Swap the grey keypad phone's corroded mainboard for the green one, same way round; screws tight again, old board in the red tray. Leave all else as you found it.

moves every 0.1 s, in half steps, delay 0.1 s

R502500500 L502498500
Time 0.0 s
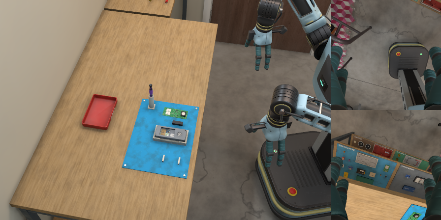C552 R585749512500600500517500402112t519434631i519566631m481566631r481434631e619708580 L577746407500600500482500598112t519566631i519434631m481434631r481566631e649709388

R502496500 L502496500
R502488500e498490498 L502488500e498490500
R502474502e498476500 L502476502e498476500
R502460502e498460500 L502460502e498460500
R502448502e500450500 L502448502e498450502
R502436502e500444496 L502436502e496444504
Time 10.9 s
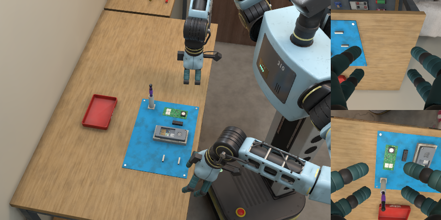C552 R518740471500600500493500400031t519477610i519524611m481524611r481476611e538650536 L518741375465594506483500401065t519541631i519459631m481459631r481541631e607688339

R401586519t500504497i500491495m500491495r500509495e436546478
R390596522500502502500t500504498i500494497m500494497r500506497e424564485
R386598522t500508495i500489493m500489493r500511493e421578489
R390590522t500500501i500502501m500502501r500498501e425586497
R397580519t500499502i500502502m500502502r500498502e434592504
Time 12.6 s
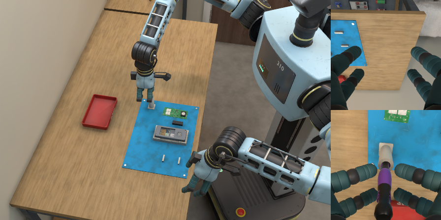C552 R479768476500600500492500400019t519483609i519518609m481518609r481482609e515680536 L518742375465594506483500401065t519541631i519459631m481459631r481541631e607689339

R500496504
hold
hold
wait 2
Rt500505500i500495500m500495500r500505500
hold
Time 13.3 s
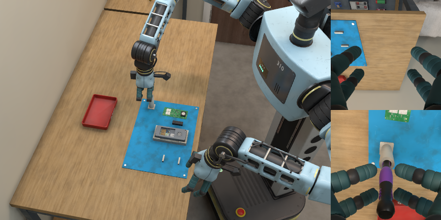C552 R479768476500600500492500400019t519483609i519518609m481518609r481483609e515681537 L518742375465594506483500401065t519541631i519459631m481459631r481541631e607689339

Rt500505500i500495500m500495500r500505500
Rt500505500i500495500m500495500r500505500
Rt500499500i500501500m500495500r500505500
Rm500495500r500505500
Rt500499499m500495500r500505500
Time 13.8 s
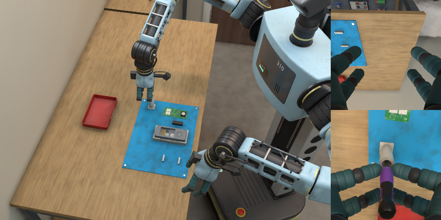C552 R479768476500600500492500400011t519487610i519514610m481510609r481490609e515681537 L518742375465594506483500401065t519541631i519459631m481459631r481541631e607689339

Rm500495500r500505500
Rt500502499i500497498m500499499r500501499
Rt500503499i500496498m500499498r500501498
hold
hold
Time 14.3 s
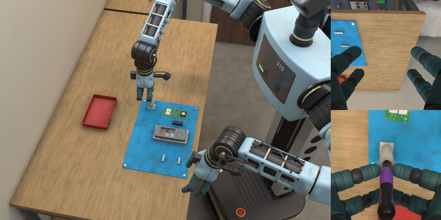C552 R479768476500600500492500400010t519488609i519514609m481507608r481493608e515681537 L518742375465594506483500401065t519541631i519459631m481459631r481541631e607689339

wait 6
R502480502502500502500i500498499e500502504
R504458502505500506500e505496512
R504432502
R504414502502498504500t500501499
R504404496502490502500m500499500r500501500
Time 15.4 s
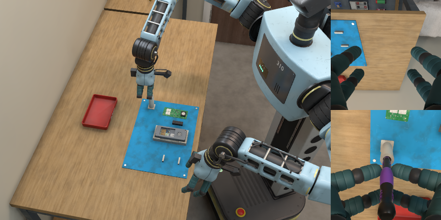C552 R479761477497600501492501400010t519488609i519514609m481507608r481493608e516679539 L518742375465594506483500402065t519541631i519459631m481459631r481541631e607688339

R507404485500476500500m500500501r500500501
R511430465500442500500i500498500
R515462448500410500500
R518488434500384500500m500500499r500500499
R522502428500372500500t500501500i500498499
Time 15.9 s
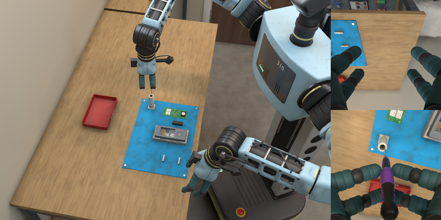C552 R481747471496600500525501403010t519488609i519514610m481507609r481493609e517676537 L518742375465594506483500401065t519541631i519459631m481459631r481541631e607688339

R523508426500368500500
R526512427500366500500e481518447
R526516431500366500500e483518449
R526520435498366500500e484522453
R529524441498366500500e484526455
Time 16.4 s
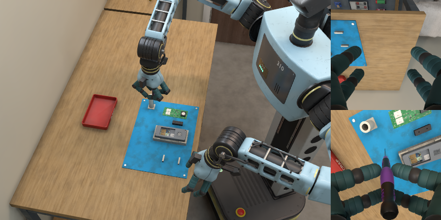C552 R485749456498600499592502462010t519488609i519514610m481508608r481492608e513680527 L518742375465594506483500401065t519541631i519459631m481459631r481541631e607689339

R529526443498366500500
R531528445498366500500
R531530447498366500500
R530530449498374500500
R526528456498386500500
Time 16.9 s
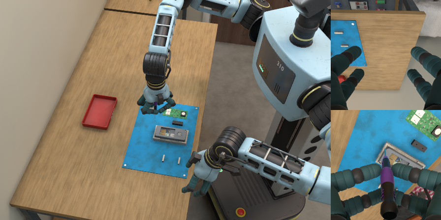C552 R491755444500600497586501551010t519488609i519514610m481508608r481492608e510686518 L518742375465594506483500401065t519541631i519459631m481459631r481541631e607689339

R521526466498412500500
R516524476498438500500
R511526489500464500500
R506526495
R502524502
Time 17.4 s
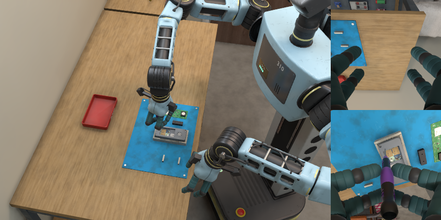C552 R495760438502600498549501587010t519488609i519514610m481508608r481492608e509690513 L518742375465594506483500401065t519541631i519459631m481459631r481541631e607689339

R502520502
R502518502
R502518502
Rm500499500r500501500
hold
